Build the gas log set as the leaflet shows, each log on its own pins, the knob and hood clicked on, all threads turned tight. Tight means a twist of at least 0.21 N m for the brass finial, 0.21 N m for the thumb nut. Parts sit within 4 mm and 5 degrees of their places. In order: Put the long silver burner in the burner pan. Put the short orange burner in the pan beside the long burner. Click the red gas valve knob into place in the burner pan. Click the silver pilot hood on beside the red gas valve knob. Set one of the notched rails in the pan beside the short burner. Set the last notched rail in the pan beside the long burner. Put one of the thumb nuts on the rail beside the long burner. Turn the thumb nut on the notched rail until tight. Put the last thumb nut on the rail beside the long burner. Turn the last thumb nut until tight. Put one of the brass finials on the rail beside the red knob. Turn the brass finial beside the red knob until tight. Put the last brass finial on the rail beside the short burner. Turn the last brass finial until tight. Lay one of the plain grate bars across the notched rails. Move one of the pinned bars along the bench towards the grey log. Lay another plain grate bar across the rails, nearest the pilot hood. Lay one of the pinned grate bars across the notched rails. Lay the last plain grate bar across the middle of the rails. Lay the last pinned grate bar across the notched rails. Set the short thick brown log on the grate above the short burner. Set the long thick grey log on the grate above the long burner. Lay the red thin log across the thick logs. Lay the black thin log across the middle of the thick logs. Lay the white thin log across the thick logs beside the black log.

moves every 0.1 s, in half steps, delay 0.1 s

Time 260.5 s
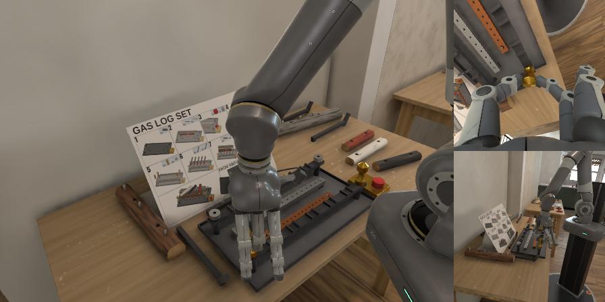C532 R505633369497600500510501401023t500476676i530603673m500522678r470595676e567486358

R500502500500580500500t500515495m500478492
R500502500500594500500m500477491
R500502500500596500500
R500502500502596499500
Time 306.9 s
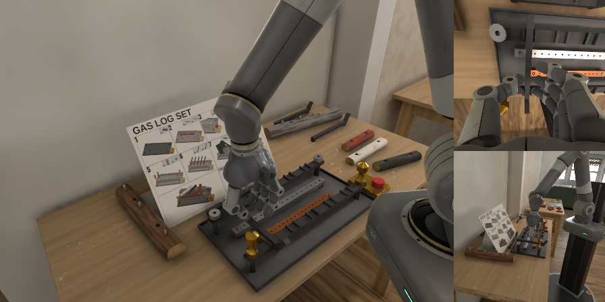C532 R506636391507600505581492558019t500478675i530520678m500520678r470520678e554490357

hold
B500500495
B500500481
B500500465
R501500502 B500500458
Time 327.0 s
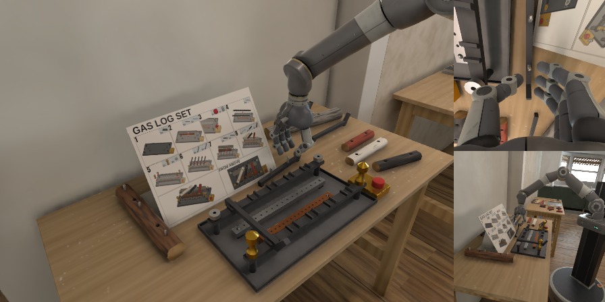C532 R545650475496600504432494573023t500476676i530522678m500522678r470522678e607527414

hold
hold
R498516496
R497532493501500502500
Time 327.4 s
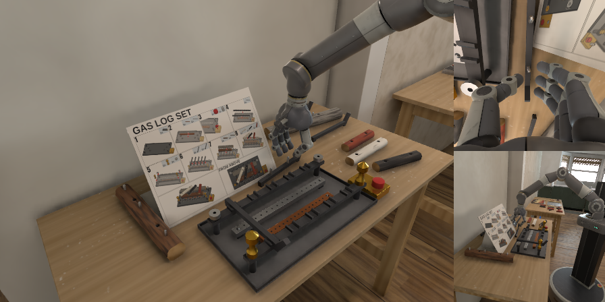C532 R545651475496600504432494573023t500476676i530522678m500522678r470522678e607527414

R497542493
R499538498
R500526500
R500512500t500503500i500497500m500496500r500497500
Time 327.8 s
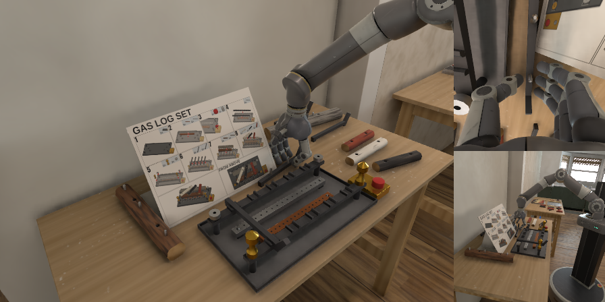C532 R545659474495600504432493573023t500476676i530522678m500522678r470522678e606531416

Rt500504500i500496500r500496500
R500500500m500495500
Rt500504500i500496500m500495500r500496500
Rt500504500i500496500m500495500r500496500
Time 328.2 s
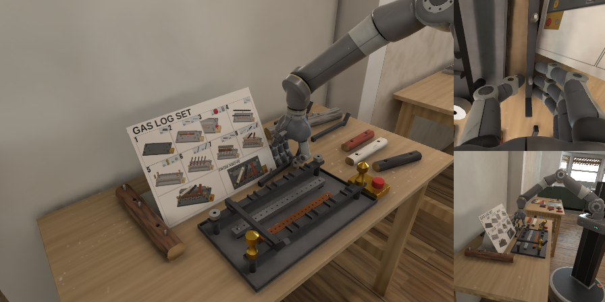C532 R545660474495600505432493573014t500480675i530519678m500517678r470518678e605531416

Rt500504500i500496500m500495500r500496500
Rt500499500i500496500m500501500r500496500
Rt500501500i500501500m500499500r500501500
Rt500515494i500494498m500491497r500493498
Rt500530485i500486494m500483493r500486494
R502490499t500539476i500479490m500478489r500479490
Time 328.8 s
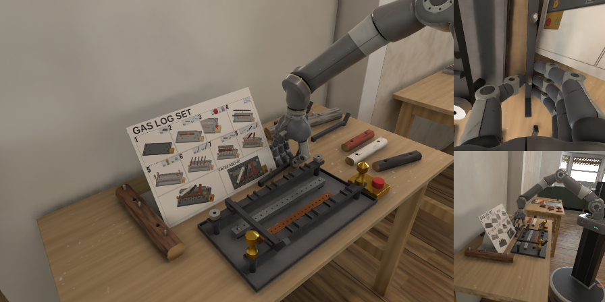C532 R545660474495600505432493573009t500483675i530515678m500515678r470515678e605531416

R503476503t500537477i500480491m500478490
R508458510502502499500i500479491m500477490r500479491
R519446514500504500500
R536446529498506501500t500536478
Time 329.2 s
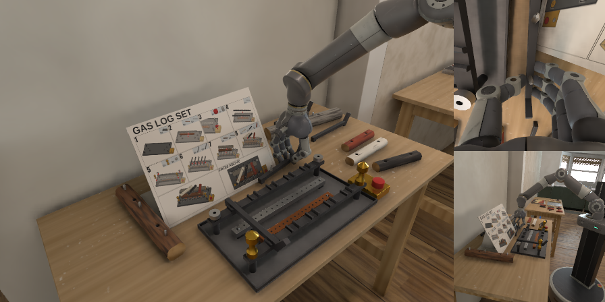C532 R546654475496600506433493573007t500484674i530515678m500515678r470514677e608527414

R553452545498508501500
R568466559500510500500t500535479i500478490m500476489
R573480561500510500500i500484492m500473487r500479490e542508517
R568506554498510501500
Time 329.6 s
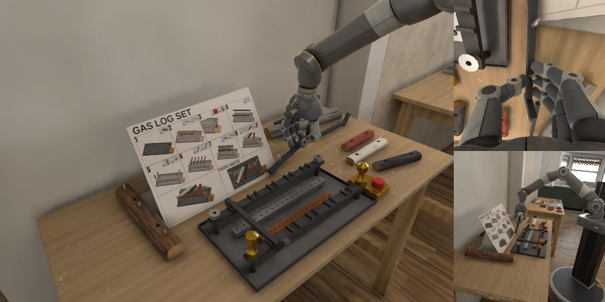C532 R559645486496600506437493578006t500487673i530511677m500517679r470515678e616526416

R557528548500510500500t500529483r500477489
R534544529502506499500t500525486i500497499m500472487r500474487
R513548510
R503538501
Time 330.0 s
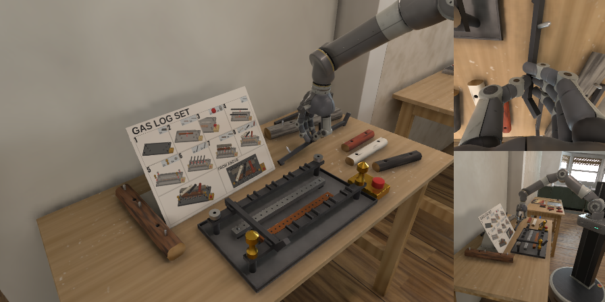C532 R569652494495600504442494581001t500491672i530496669m500515678r470516679e619532421

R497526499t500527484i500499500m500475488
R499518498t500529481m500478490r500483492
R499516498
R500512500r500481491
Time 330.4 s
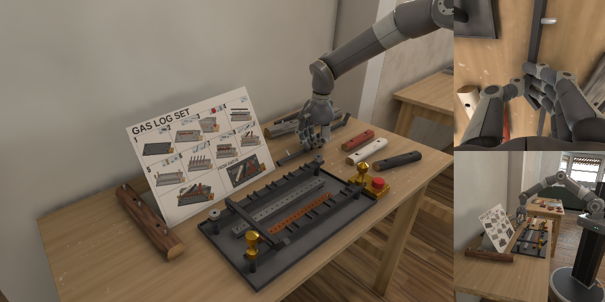C532 R569657494495600505442493581000t500493672i530495669m500513678r470511677e618535422

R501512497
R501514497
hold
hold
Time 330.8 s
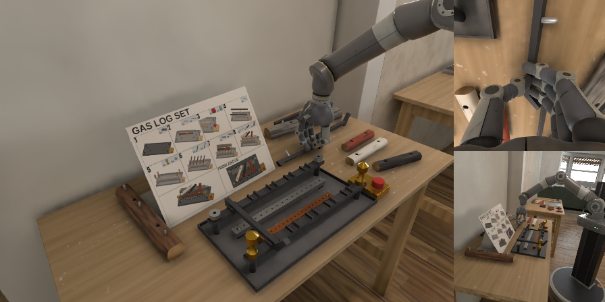C532 R569658494495600505442493581000t500493671i530495669m500513678r470511677e618535422

R499506498t500515492m500488495r500489495
R499498498t500499500m500499500r500499500
Rt500498500i500502500m500501500r500502500
Rt500497500i500503500m500502500r500503500
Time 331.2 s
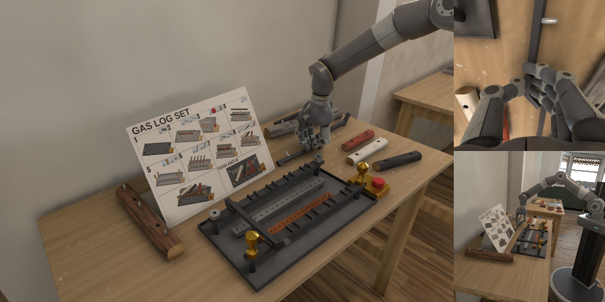C532 R569658494496600505442493581000t500493672i530495669m500514678r470511677e618535422

R500498500t500492501i500512503m500506500r500507500
Rt500487503i500519506m500508500r500509501
Rt500487503i500520507r500508501
Rt500490503i500515506
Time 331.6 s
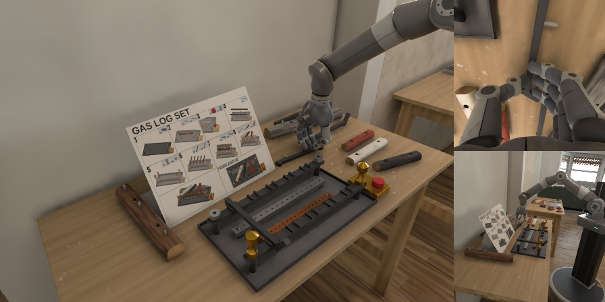C532 R569658494496600505442493581015t500482674i530512674m500521678r470520678e618534422

Rt500494502i500509503m500502500
R503488503t500496501i500505502
R508470508t500498501
R523464529
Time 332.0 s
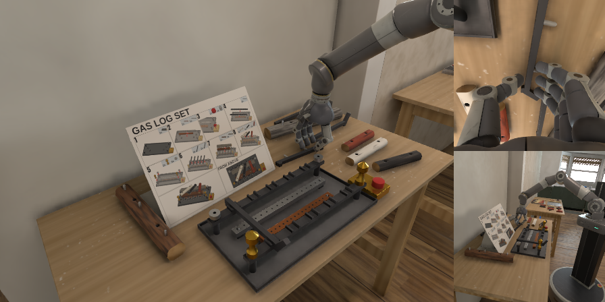C532 R569654495496600506442493581023t500476676i530521678m500522678r470522678e618533421

R545472557i500501500
R566486581
R578492595
R577496596
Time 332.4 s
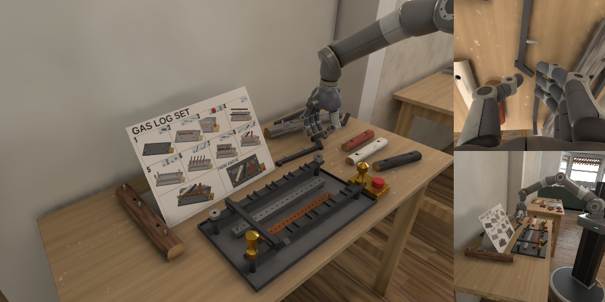C532 R583650512496600505442494581024t500476676i530522678m500522678r470522678e623541426

R570496590500498500500
R554498568
R538498545
R521498524
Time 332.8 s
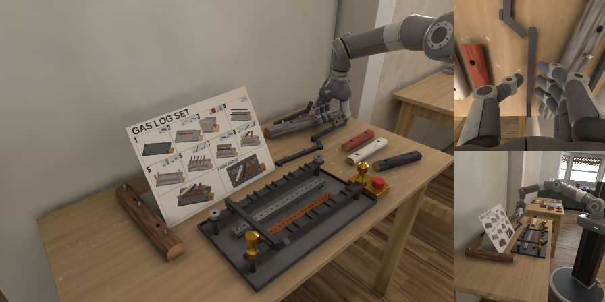C532 R594650526496600504441494580024t500476676i530522678m500523678r470522678e625554431

R506498510
hold
hold
R499502498
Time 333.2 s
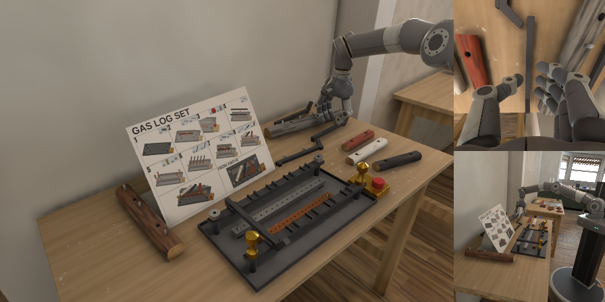C532 R596649529496600505441494580024t500476676i530522678m500523678r470522678e625558433

R497518499
R497534499
R498542501502498499500
R500540500
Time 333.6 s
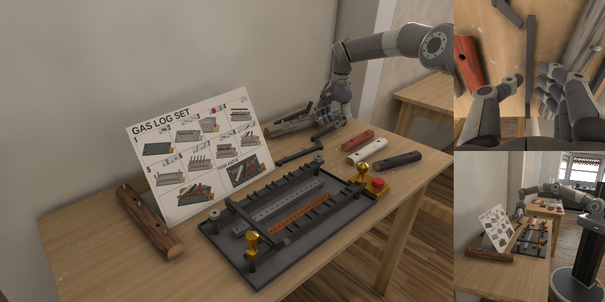C532 R596656529497600505440494580024t500476676i530522678m500523678r470522678e625561433

R500526500
R500512500t500505500i500496500m500496500r500496500
R500502500i500495500m500495500r500495500
R500502500t500505500m500495500r500495500
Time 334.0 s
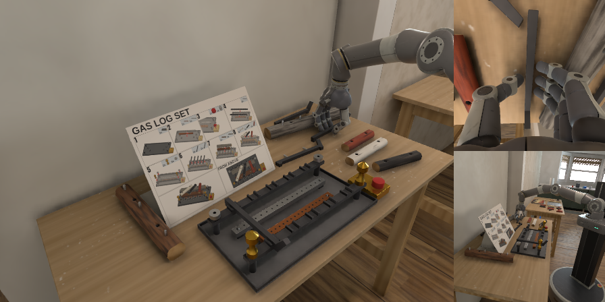C532 R596660529497600506440493580018t500479676i530519678m500520678r470519678e625562434

Rt500505500i500495500m500495500r500495500
Rt500505500i500495500m500495500r500495500
Rt500501500i500495500m500495500r500495500
Rt500502500i500499500m500499500r500499500
Rt500516493i500492497m500493497r500492497
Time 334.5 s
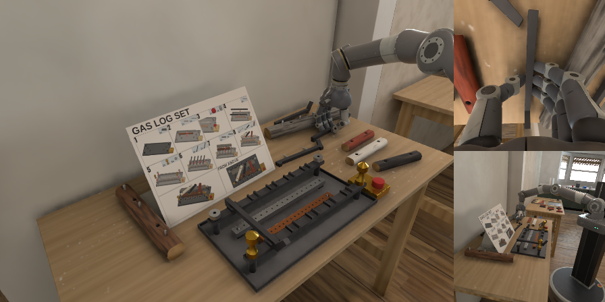C532 R596660529497600506440493580011t500481677i530515679m500515679r470515679e624563434

Rt500531483i500485493m500485493r500485493
R501498497t500540475i500479490m500479490r500478490
R500486494500504500500i500479490r500479490e511484500
R495472487500508500500i500478490m500479490r500478490
